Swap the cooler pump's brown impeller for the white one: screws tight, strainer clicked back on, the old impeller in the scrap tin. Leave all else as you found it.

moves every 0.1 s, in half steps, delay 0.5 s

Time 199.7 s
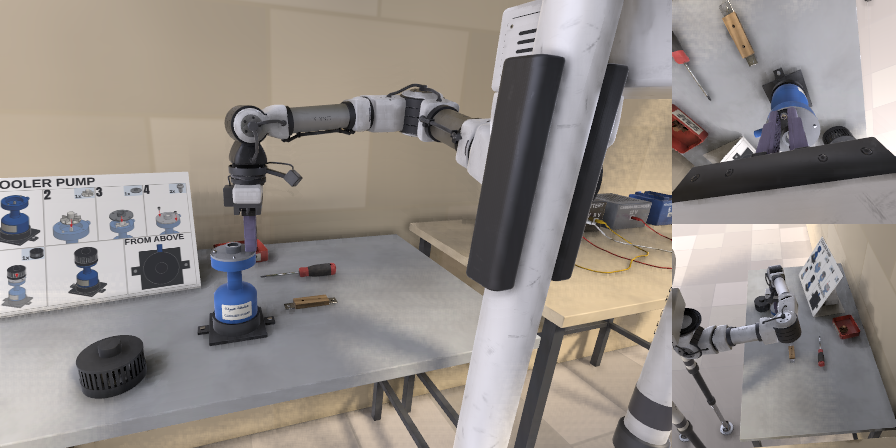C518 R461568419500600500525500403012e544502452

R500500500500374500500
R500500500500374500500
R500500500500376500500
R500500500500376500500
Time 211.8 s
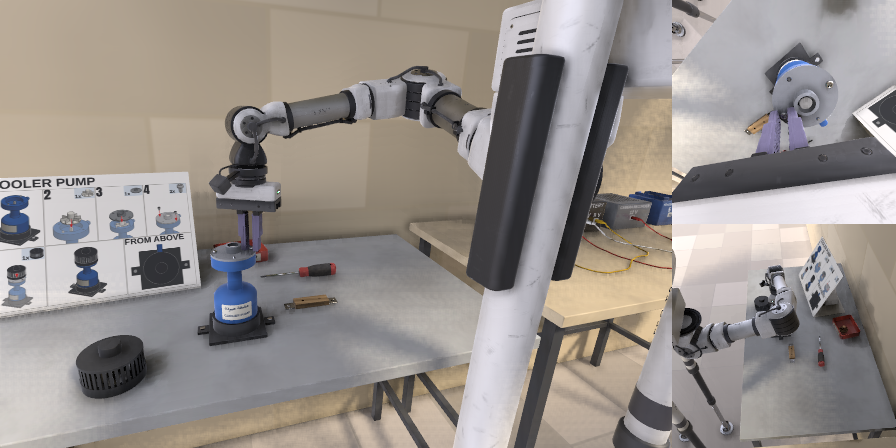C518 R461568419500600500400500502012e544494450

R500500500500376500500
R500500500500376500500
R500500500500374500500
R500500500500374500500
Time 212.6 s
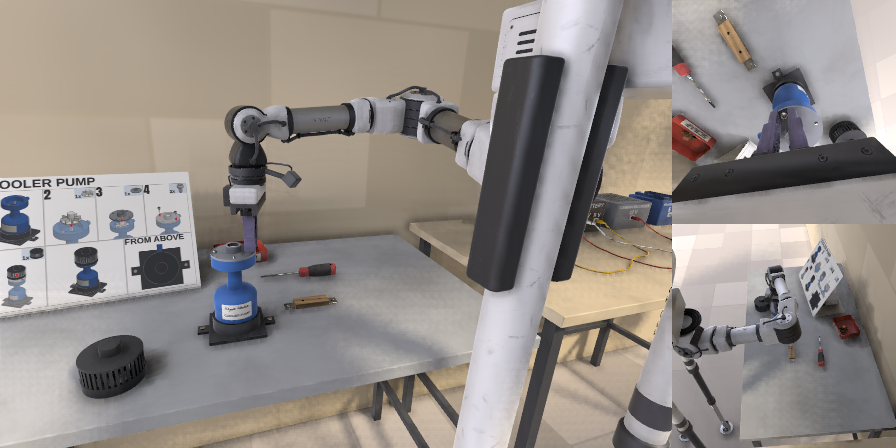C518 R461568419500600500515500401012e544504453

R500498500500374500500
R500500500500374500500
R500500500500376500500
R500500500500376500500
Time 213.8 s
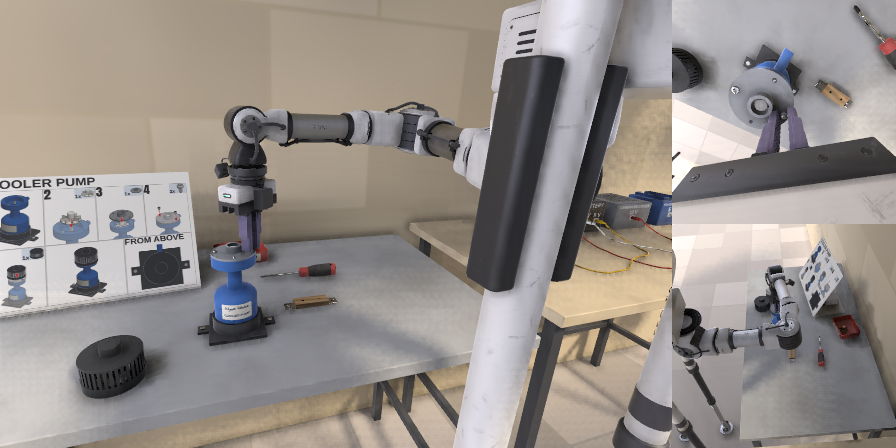C518 R461568419501600500537500593012e544511454

R500500500500548500497
R500500500500592500500e500500500
R500500500500618500500
R500500500500624500500
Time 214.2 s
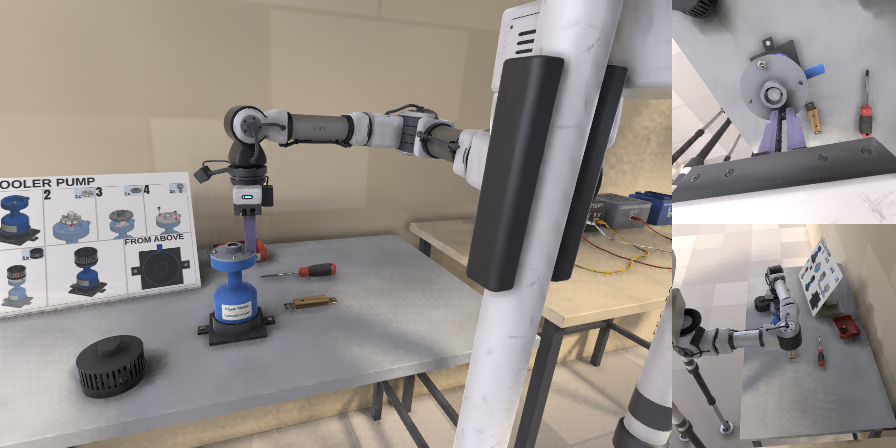C518 R461568419500600500482500598008e543513454

R500500500500624500500
R500500500500624500500
R500500500500624500500
R500500500500624500500
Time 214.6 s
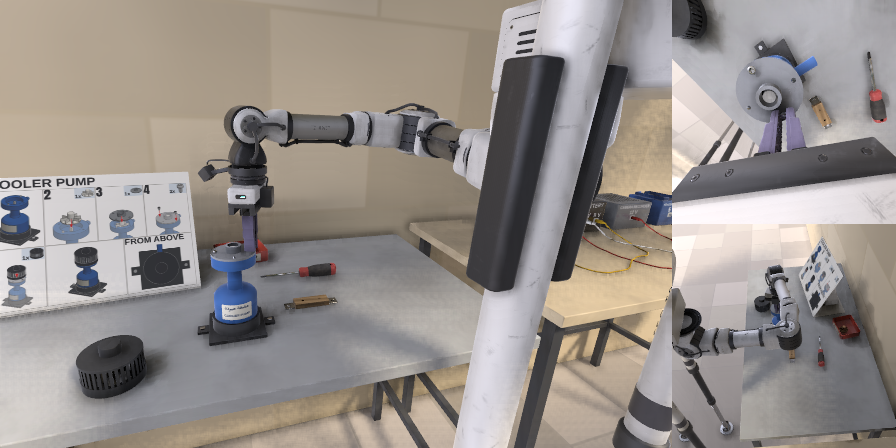C518 R461568419500600500512500599008e543512454

R500500500500624500500
R500500500500624500500e499492498
R500500500500624500500
R500500500500624500500
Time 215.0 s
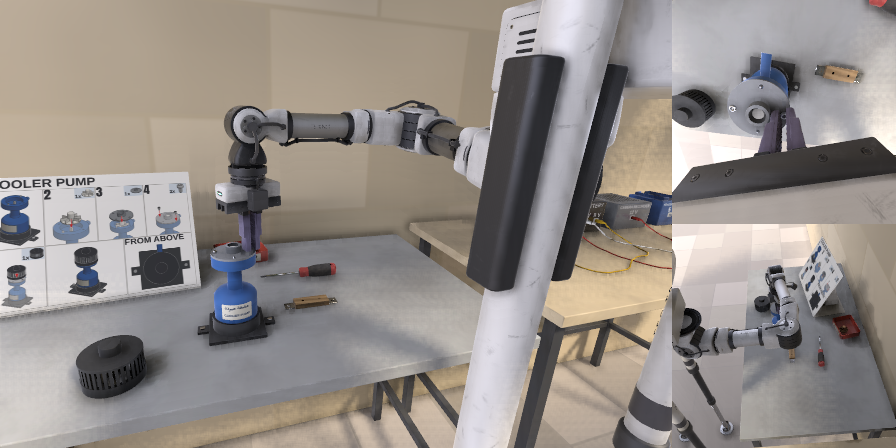C518 R461568419500600500583500555008e544510453

R500500500500624500500
R500500500500624500500
R500500500500624500500
R500500500500624500500e499490498
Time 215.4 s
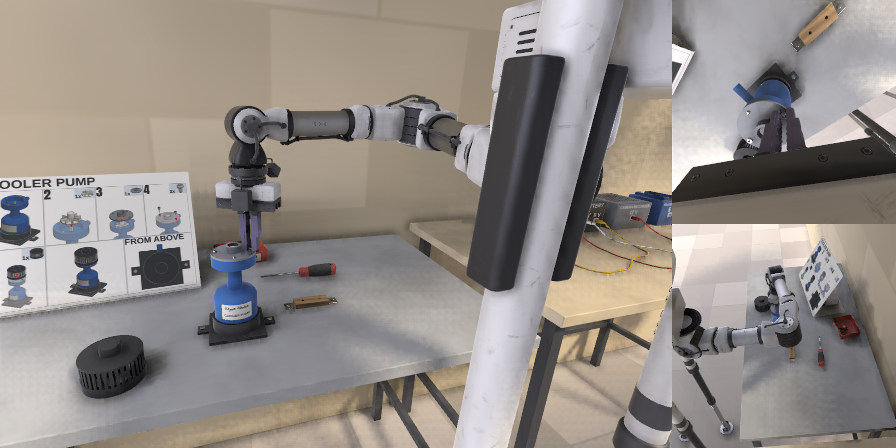C518 R461568419500600500596500473008e544508453

R500500500499622498500
R500500500499622498500
R500500500500624500500
R500500500502624499500
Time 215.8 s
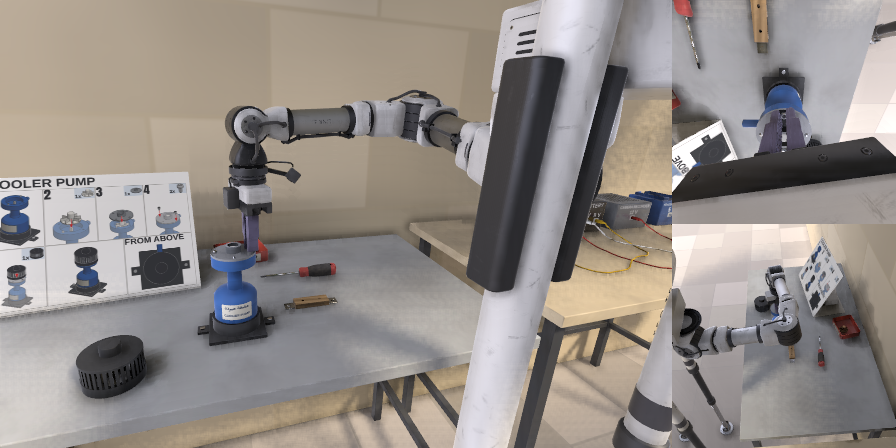C518 R461568419500600500542500409008e544505453

R500500500500624500500
R500500500500624500500
R500500500500624500500
R500500500499624498500
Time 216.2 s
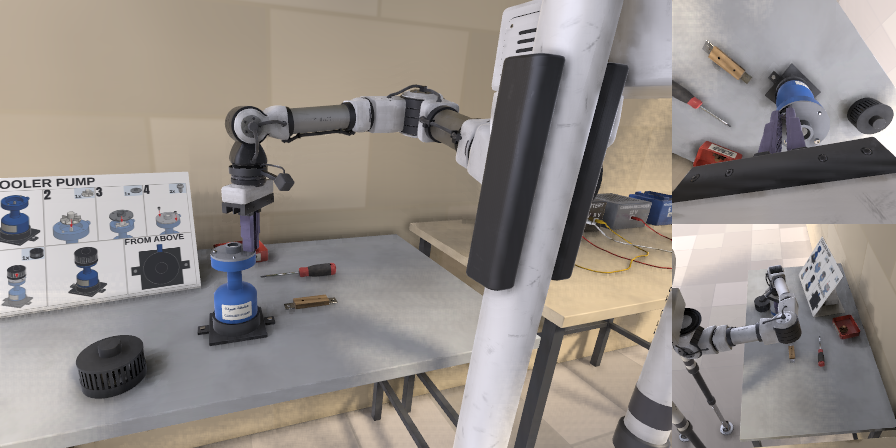C518 R461568419500600499460499409008e544502452

R500500500499624498500
R500500500500616500504e495478491
R500500500502584499500
R500500500500546500500
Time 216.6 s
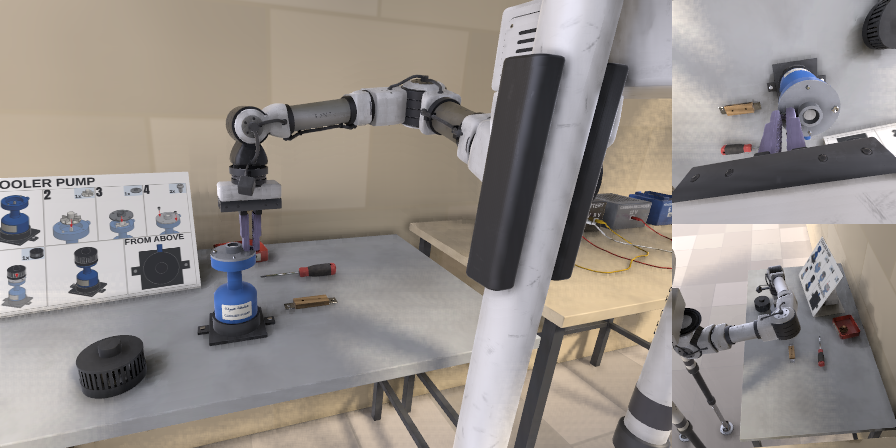C518 R461569419499600500404499471008e544497451

R500500500500518500500
hold
hold
hold
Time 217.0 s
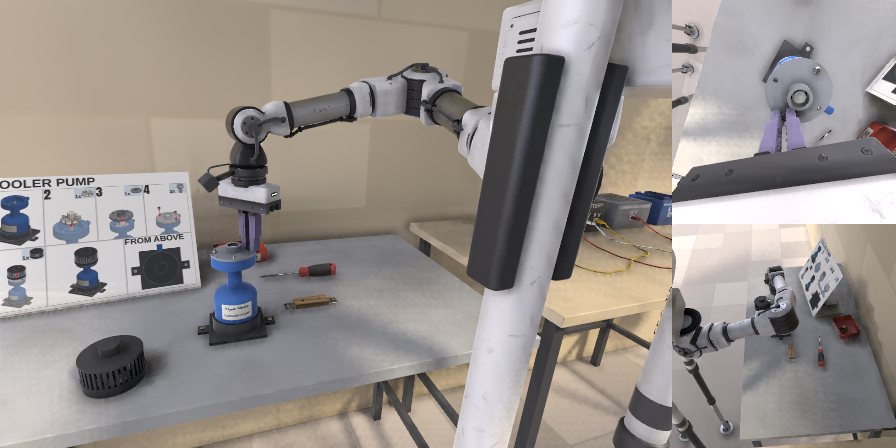C518 R461569419500600500415500553008e544491450

hold
hold
R500500500500452500500
R500500500500404500500
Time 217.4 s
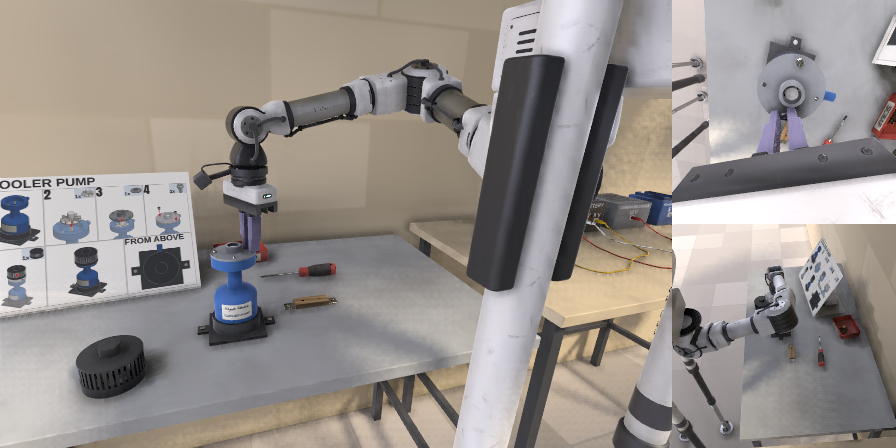C518 R461569419500600500428499569012e544490449

R500500500500378500500
R500500500500376500500
R500500500500376500500
R500500500500376500500
R500500500500376500500
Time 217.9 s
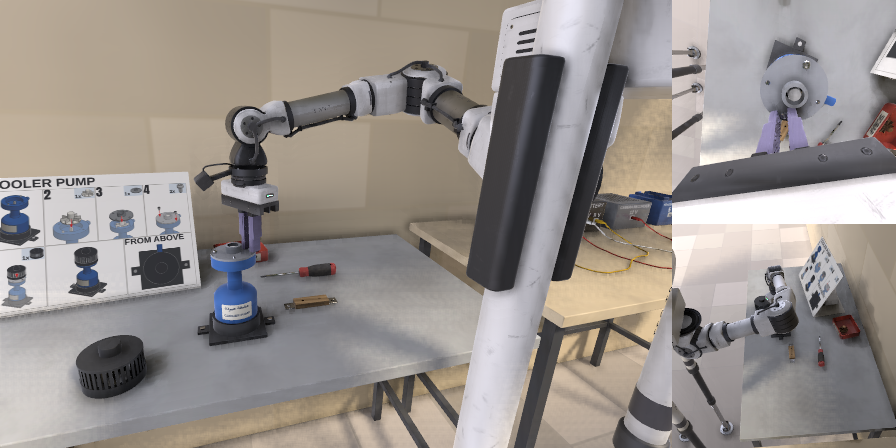C518 R461569419500600500415499553012e544491449

R500500500500376500500
R500500500500376500500
R500500500500376500500
R500500500500376500500
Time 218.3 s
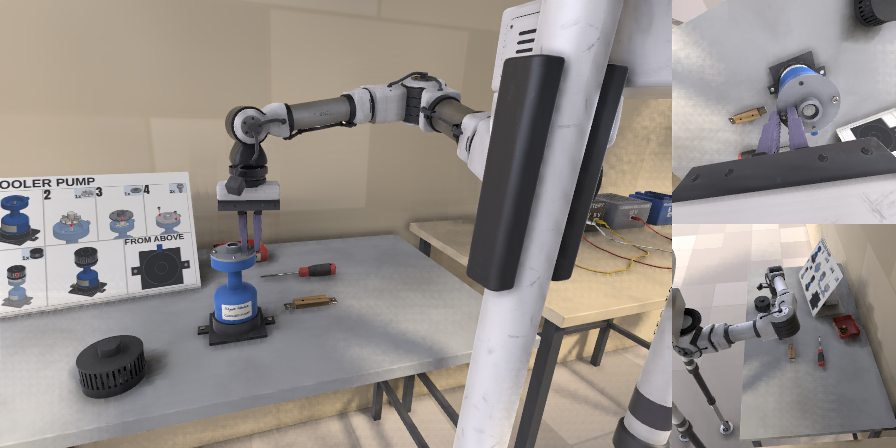C518 R461569419500600500404500471012e544496451

R500500500501376502500
R500500500498376501500
R500500500498376501500
R500500500500376500500
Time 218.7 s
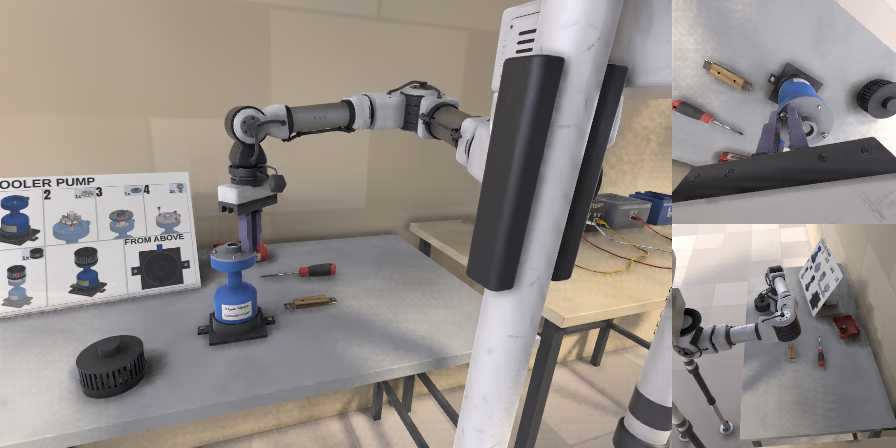C518 R461568419500600500460500408012e544500452

R500500500500374500500
R500500500500374500500
R500500500500376500500
R500500500500376500500
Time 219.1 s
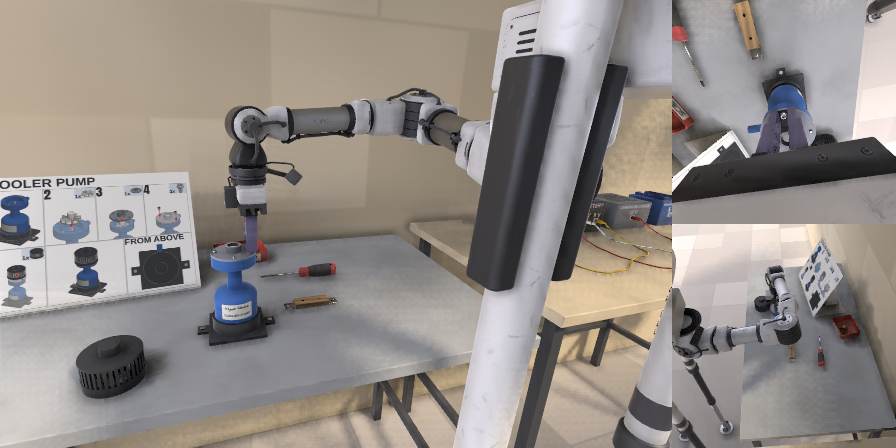C518 R461568419500600499543499410012e544504453

R500500500500376500500
R500500500500376500500
R500500500500376500500
R500500500500376500500
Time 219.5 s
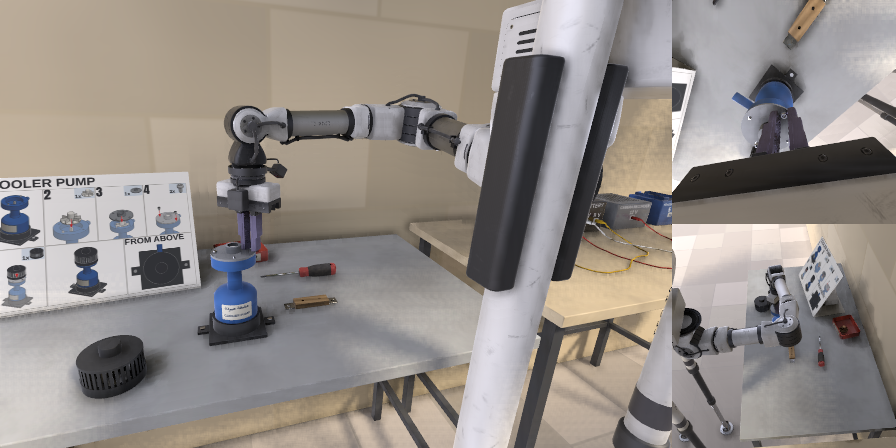C518 R461568419500600500597500475012e544507453

R500502500498376501500e501520502
R500500500498376501500
R500500500500384500495
R500500500502424499500
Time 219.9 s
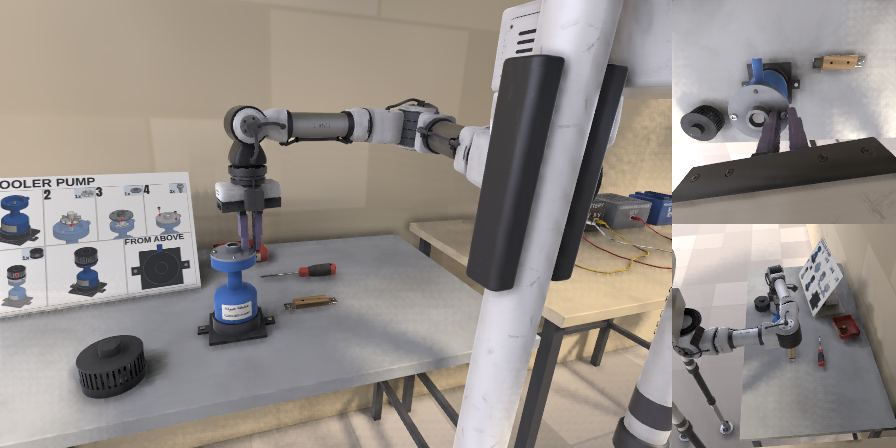C518 R461568419500600500582499557012e544510453

R500502500500468500500
hold
hold
hold
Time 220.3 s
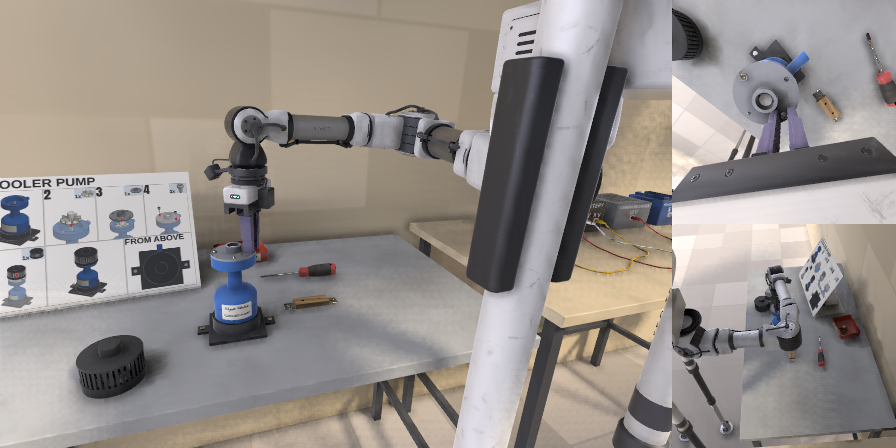C518 R461568419500600500510500599012e544513454

R500500500500508500500
R500500500500548500497
R500500500500592500500
R500500500502616499500
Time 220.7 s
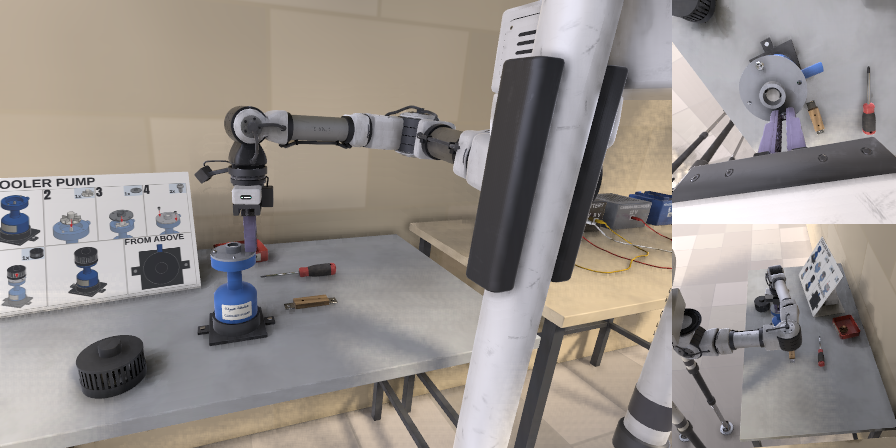C518 R461569419500600500487500599008e544513454

R500500500502622499500
R500500500500622500500e500496500
R500500500500622500500
R500500500500622500500
